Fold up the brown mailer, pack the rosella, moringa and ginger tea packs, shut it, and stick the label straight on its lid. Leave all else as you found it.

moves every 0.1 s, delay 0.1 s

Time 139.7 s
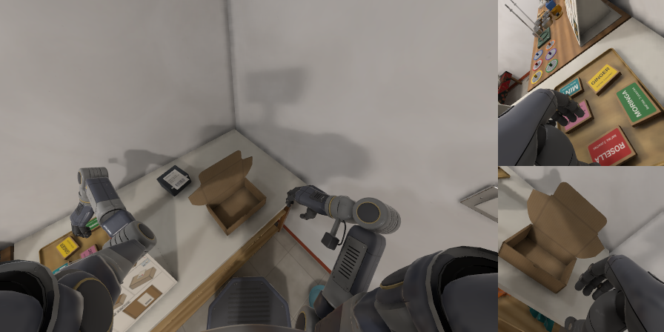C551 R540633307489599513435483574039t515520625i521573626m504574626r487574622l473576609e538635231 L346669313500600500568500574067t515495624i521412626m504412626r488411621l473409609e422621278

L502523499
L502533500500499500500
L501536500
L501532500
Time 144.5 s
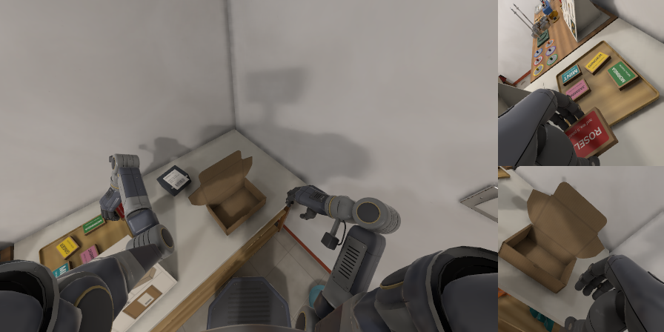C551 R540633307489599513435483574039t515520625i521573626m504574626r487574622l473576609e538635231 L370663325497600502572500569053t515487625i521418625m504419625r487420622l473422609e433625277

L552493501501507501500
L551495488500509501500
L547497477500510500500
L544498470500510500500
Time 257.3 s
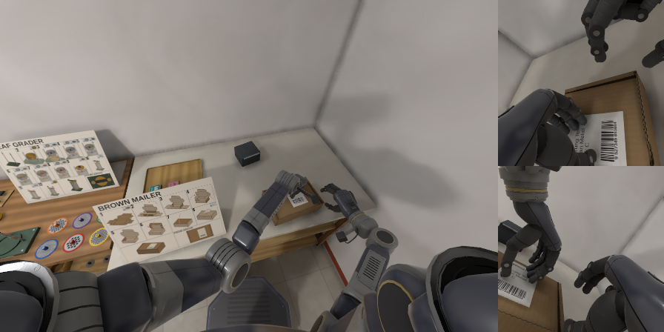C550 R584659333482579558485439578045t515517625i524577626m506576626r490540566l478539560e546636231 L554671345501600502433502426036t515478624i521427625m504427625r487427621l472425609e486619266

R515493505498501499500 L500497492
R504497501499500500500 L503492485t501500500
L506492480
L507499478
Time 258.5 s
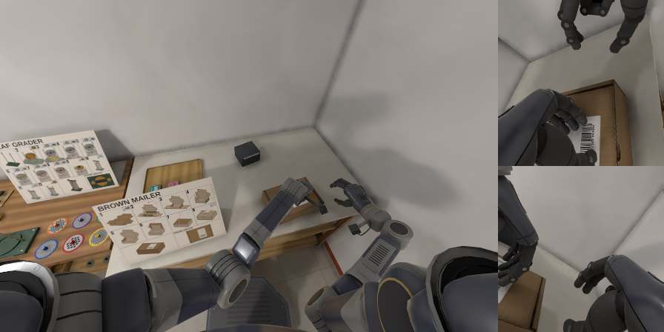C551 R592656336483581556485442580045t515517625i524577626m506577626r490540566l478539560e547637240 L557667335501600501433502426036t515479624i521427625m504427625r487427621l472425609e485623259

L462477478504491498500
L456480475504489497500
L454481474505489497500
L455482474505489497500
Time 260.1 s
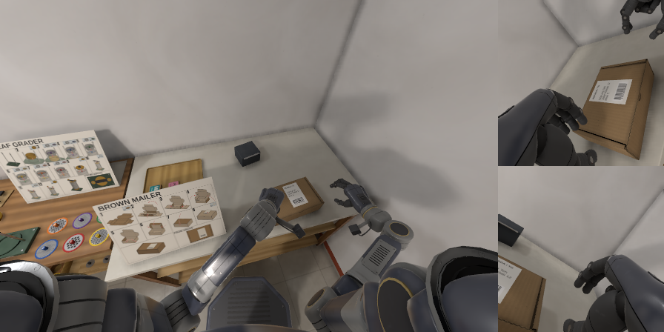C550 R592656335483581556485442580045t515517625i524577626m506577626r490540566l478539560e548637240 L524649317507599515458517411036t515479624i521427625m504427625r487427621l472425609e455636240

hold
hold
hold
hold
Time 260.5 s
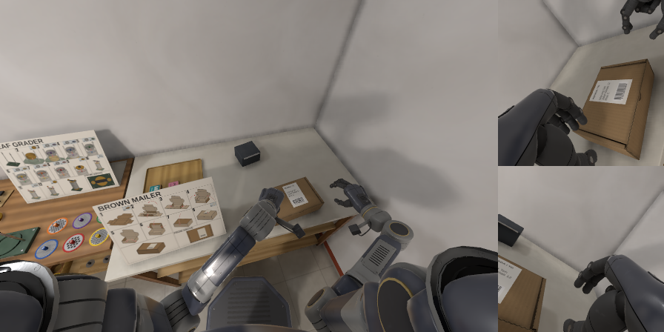C550 R592656335483581556485442580045t515517625i524577626m506577626r490540566l478539560e548637240 L524649317507599515458517411036t515479624i521427625m504427625r487427621l472425609e455636240

hold
hold
hold
hold
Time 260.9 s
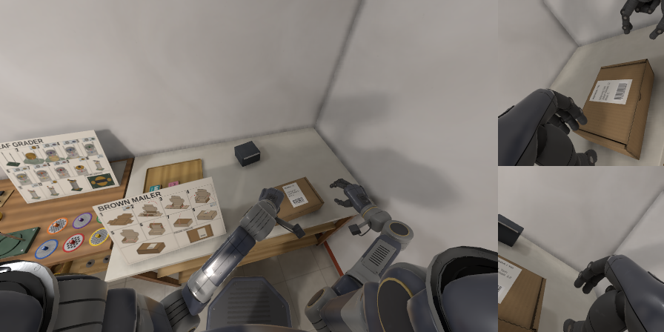C550 R592656335483581556485442580045t515517625i524577626m506577626r490540566l478539560e548637240 L524649317507599515458517411036t515479624i521427625m504427625r487427621l472425609e455636240

done
